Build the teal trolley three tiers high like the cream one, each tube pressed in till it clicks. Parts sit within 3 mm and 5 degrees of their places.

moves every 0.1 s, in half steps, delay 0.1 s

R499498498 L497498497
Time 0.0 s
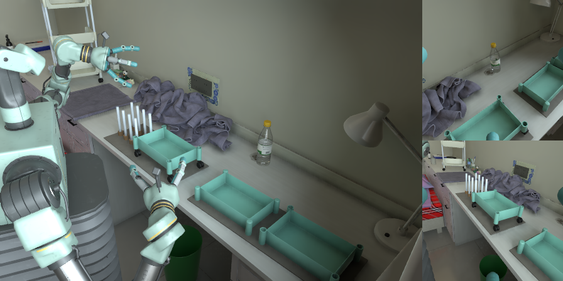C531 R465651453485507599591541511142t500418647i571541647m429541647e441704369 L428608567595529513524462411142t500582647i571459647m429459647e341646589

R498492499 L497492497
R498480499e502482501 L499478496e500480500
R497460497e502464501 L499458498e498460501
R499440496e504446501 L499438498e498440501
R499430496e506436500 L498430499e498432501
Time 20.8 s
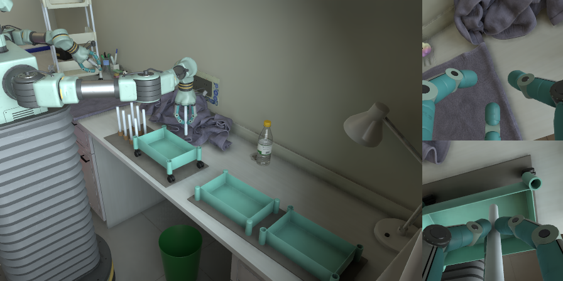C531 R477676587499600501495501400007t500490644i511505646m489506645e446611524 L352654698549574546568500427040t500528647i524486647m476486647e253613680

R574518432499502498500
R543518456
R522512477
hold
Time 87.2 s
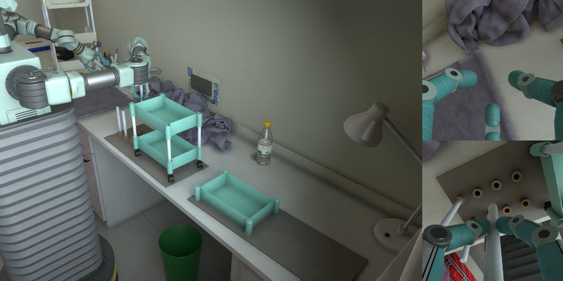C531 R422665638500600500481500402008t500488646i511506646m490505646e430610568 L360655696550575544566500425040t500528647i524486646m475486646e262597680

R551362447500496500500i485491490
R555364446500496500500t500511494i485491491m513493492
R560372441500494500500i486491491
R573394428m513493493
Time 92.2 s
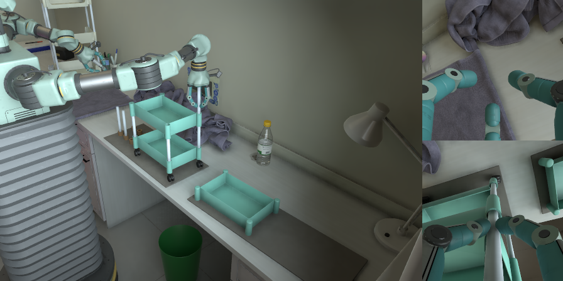C531 R489650577501600501492501400007t500489646i511506646m490505646e449598520 L359655696550575544566500425040t500528647i524486646m475486646e262597680

R502482493t500498500i501501500m499501500
R501468496t500498500i502501500m498501500
R497446497t500497499i503502499m497502499
R495420497t500492500i507504500m493504500
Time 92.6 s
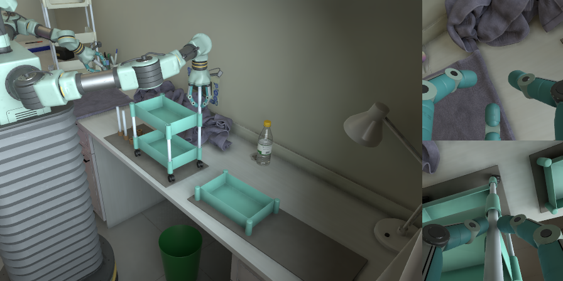C531 R490649577500600500492500400012t500486646i513507647m488507646e448596520 L360655696550575544566500425040t500528647i524486646m475486646e262597680

R494392495t500484500i514508500m485509500
R495374497t500477501i519511501m480512501
R498372499t500480500i517510500m483510500
R494384502t500488500m489507500
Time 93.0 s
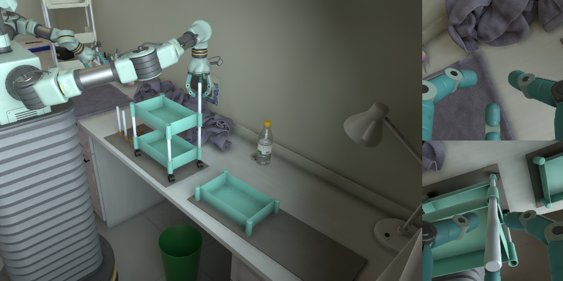C531 R490635577500600500492500400040t500471646i524514647m476514646e446588522 L359654695550575544566500425040t500528647i524486646m475486646e261597680

R476410511500502500500t500495500
R451438525e485472521
R421470544500502500500
R397494560500504500500
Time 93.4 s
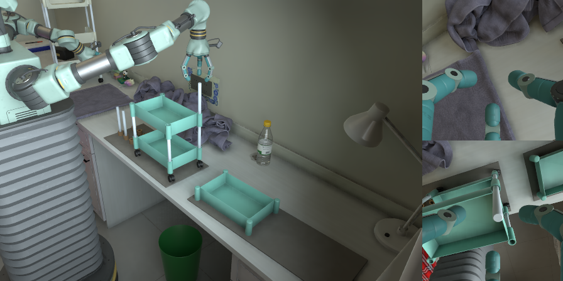C531 R488619578500600500492500400065t500459646i535520646m465520646e443578526 L360655696550575544566500425040t500528647i524486646m475486646e261597680

R383510568
R375516572500504500500
R374520575500504500500
R372520575501504502500
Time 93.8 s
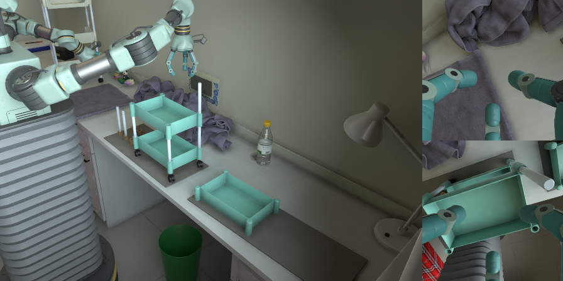C531 R471620588500600500490500400065t500459646i535520646m465520646e443579526 L360655695550575544566500425040t500528647i524486646m475486646e261597680

R372520575501504502500
R374518573501504502500e494526564
R374518573500504500500
R374520575500504500500
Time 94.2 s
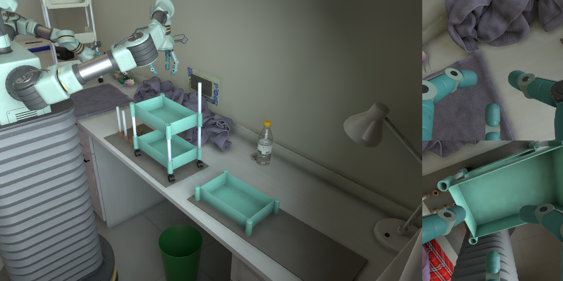C531 R449623602500600500488500401065t500459646i535520646m465520646e442583535 L359655696550575544566500425040t500528647i524486646m475486646e261597680

R376522574500504500500
R376526574501504502500
R379538571502506501500
R386554567
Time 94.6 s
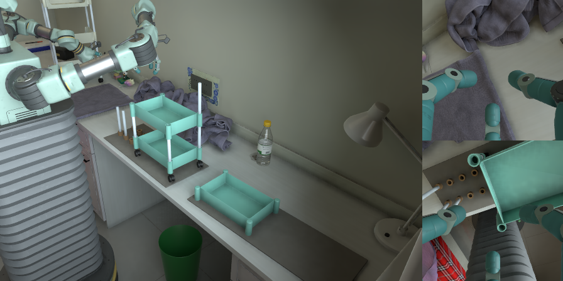C531 R430627614500600500485500401065t500459646i535520646m465520646e438586548 L359655696550575544566500425040t500528647i524486646m475486646e261597680

R399576559502506501500e476570582
R411594551
R425612543500504500500
R436622536500504500500
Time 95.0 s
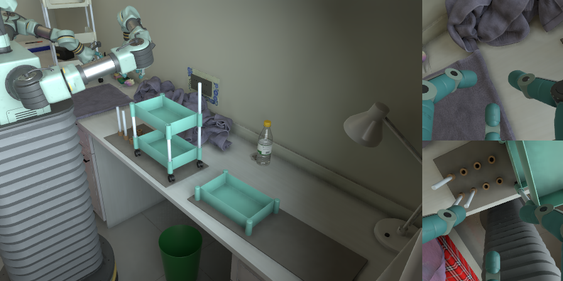C531 R415637623500600500483500402065t500459646i535520646m465520646e436594557 L359655696550575544566500425040t500528647i524486646m475486646e262597680

R441630532500504500500
R444632529500504500500
R444632529502504499500
R446628529502504499500e467600537
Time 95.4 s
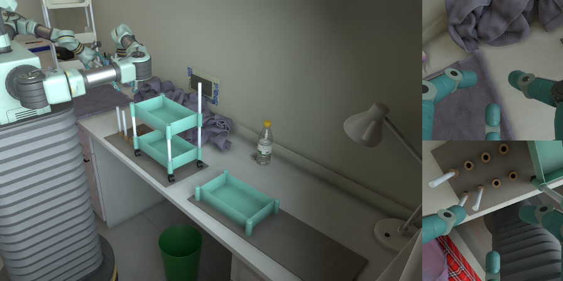C531 R405657629500600500481500402065t500459646i535520646m465520646e433608565 L360655696550575544566500425040t500528647i524486646m475486646e262597680

R452616527e464596534
R461598522501504502500e468578526
R473564514e476552518
hold
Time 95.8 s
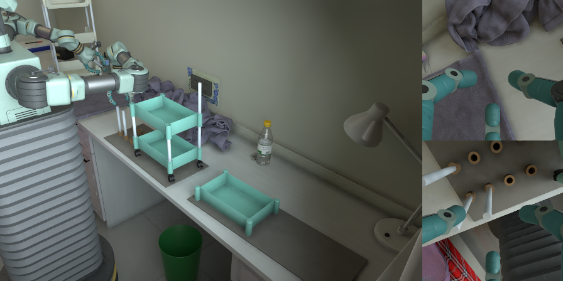C531 R398676634500600500479500402065t500459646i535520646m465520646e428623570 L359655696550575544566500425040t500528647i524486646m475486646e262597680

hold
hold
R499498496
hold
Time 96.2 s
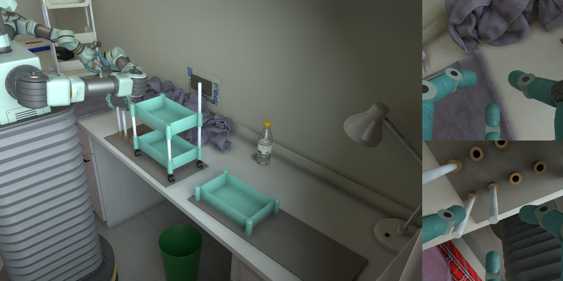C531 R396680635500600500478500402065t500459646i535520646m465521646e426626571 L359655696550575544566500425040t500528647i524486646m475486646e262597680

hold
hold
R501498496
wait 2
R501544496t500508500i493496500m507496500
R503588495501500498500t500512500i490494500m510494500
R503632495t500512500i490494500m510494500
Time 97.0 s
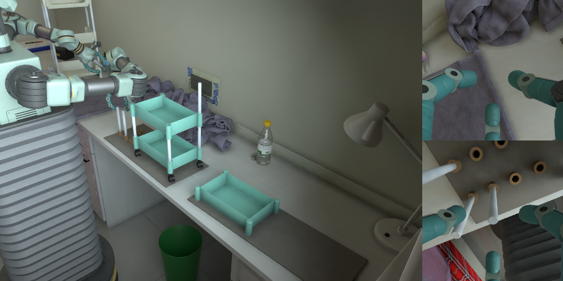C531 R396683635500600500478500402059t500463646i533519646m467519646e426629571 L359655696550575544566500425040t500528647i524486646m475486646e262597680

R501644496t500512500i490494500m510494500
R501632496t500512500i490494500m510494500e475574495
R499608496t500512500i490494500m510494500
R499566496t500512500i489494500m510494500
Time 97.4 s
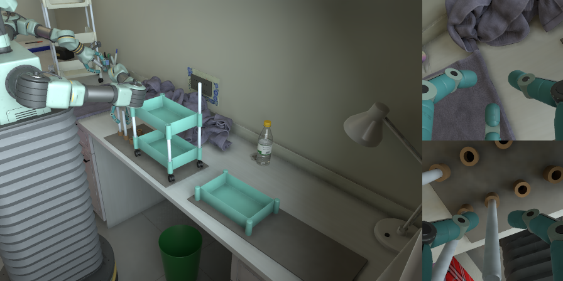C531 R396702634500600500478500402034t500476647i522513647m478513646e423639569 L359655696550575544566500425040t500528647i524486646m475486646e262597680

R499530498t500505500i490495500m509494500
R499504498t500505500i495498500m504497500
R501500496t500501500m502499500
R501498496t500508497i491495495m509495495
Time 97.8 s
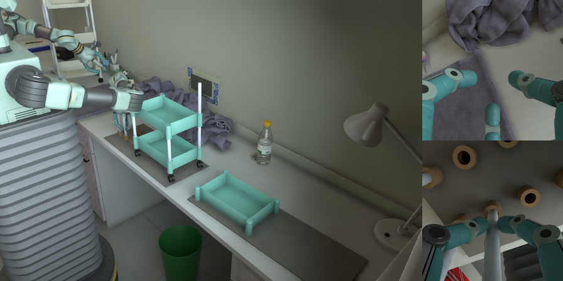C531 R396710635501600501478501402012t500486647i512507647m487507647e422643569 L359654695550575544566500425040t500528647i524486646m475486646e262597680

Rt500516491i480489487m520489487
Rt500521487i475485481m526485481
Rt500519489i478487483m523487483
Rt500518490i479488485m522488484
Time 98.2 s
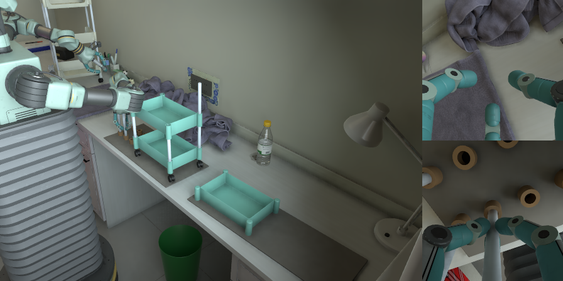C531 R396710635500600501478501402007t500489646i510506646m489506646e422643569 L359655696550575544566500425040t500528647i524486646m475486646e262597680

Rt500517490
hold
Ri480489485m521488485
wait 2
R499468496
R501436496
R504394493t500515491i482490488m519490487
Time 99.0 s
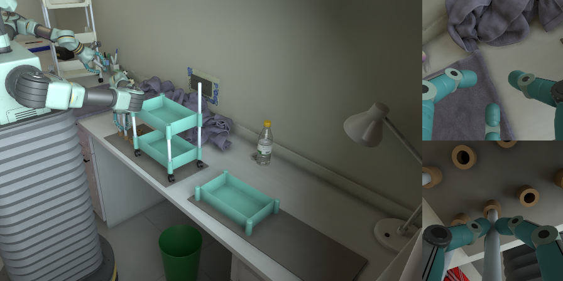C531 R396707634501600501478501402007t500489646i510506646m489506646e423641569 L359655696550575544566500425040t500528647i524486646m475486646e262597680

R508370485500498500500t500512493i486493491m515492490
R517356472
R525354459498496501500
R535356448498496501500i485492490m516491489
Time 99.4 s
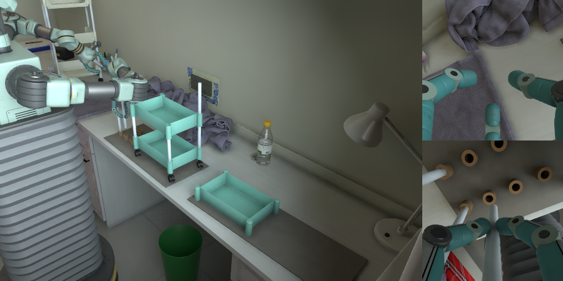C531 R398689633501600501479501402008t500489646i510506646m489506646e427631569 L359655696550575544566500425040t500528647i524486646m475486646e262597680

R539360442498496501500t500515492i482490488m519489487e544408458
R541362440498496501500t500516491i480489487m520489486e540412453
R541362440500496500500t500518489i478488484m523487483
R541362440498494501500t500519489i477487483
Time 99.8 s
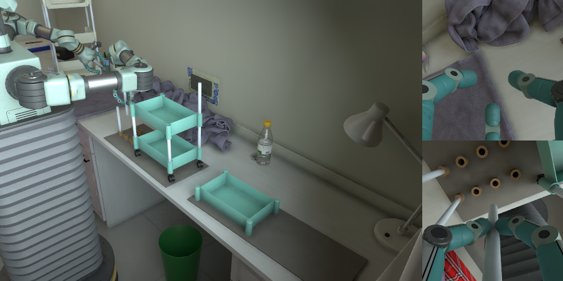C531 R404668624501600500481500402008t500489646i510506646m489506646e434616562 L360655696550575544566500425040t500528647i524486646m475486646e262597680

R541362440t500518489
R543366435498494501500i478488484
R548372429t500513493i484491490m517491489
R558392416500496500500t500512493i485492490m516491489
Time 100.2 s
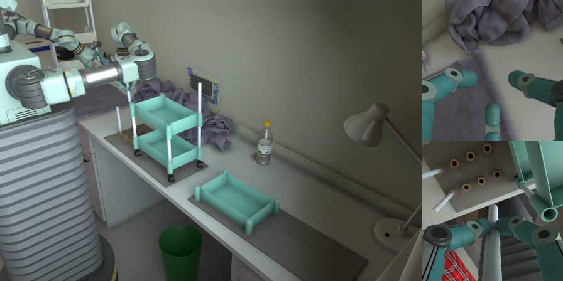C531 R411647615501600500484500401007t500489646i510506646m489506646e439601554 L359655696550575544566500425040t500528647i524486646m475486646e262597680

R570418400500496500500
R579450387500496500500e532474384
R587476378498496501500
R588492376498496501500
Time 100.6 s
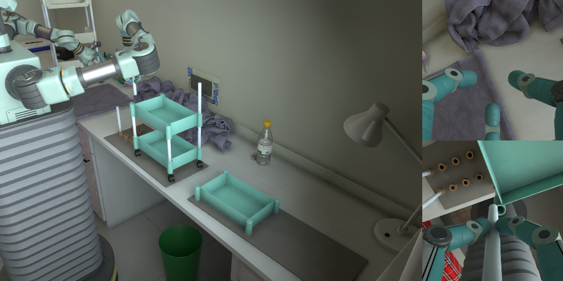C531 R423634598501600500486500401008t500489646i510506646m489506646e445591533 L359655696550575544566500425040t500528647i524486646m475486646e262597680

R590498375498496501500
R590498375500494500500
R590496373
R590498373500494500500
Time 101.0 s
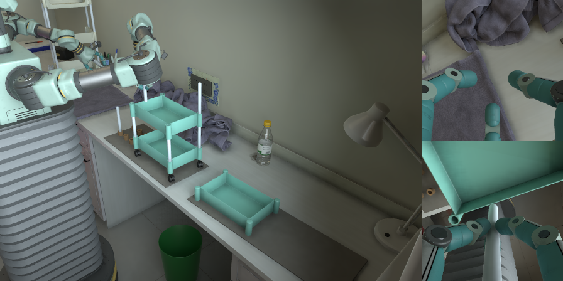C531 R438634580500600500489500401008t500489646i510506646m489506646e448591512 L360655696550575544566500425040t500528647i524486646m475486646e261597680

R588498374
R588498374498496501500
R587500378498496501500
R575510394
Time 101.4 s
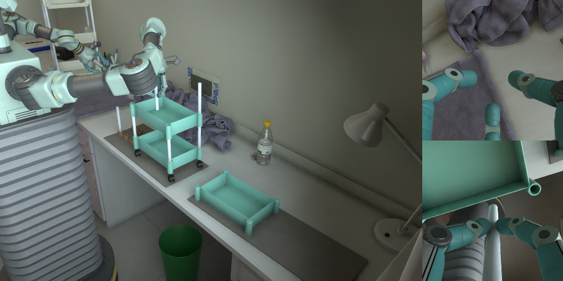C531 R450634563500600500491500400008t500489646i510506646m489506646e446591496 L360655695550575544566500425040t500528647i524486646m475486646e261597680

R559520418
R535518448499498498500
hold
R503502491
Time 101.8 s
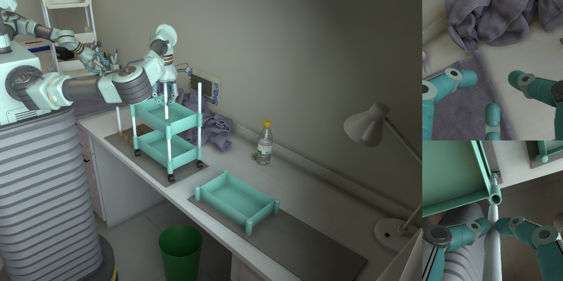C531 R460637550500600500492500400008t500489646i510506646m489506646e444593483 L360655695550575544566500425040t500528647i524486646m475486646e262597680

hold
R498498499
hold
hold
hold
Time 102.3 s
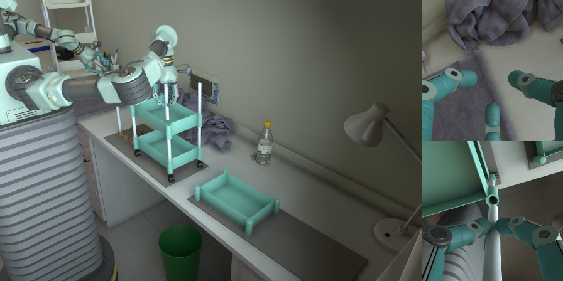C531 R460637550500600499492499400008t500489646i510506646m489506646e444593483 L360655695550575544566500425040t500528647i524486646m475486646e262597680

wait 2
R498518501502500501500
R500538500504500501500
R500546500
R502540499
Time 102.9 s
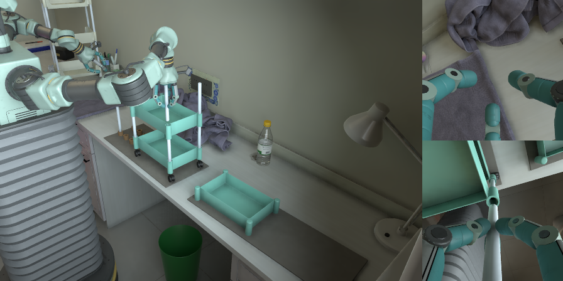C531 R460640550500600500492500400008t500489646i510506646m489506646e444596482 L360655695550575544566500425040t500528647i524486646m475486646e262597680

R499522498
R498510499
hold
hold
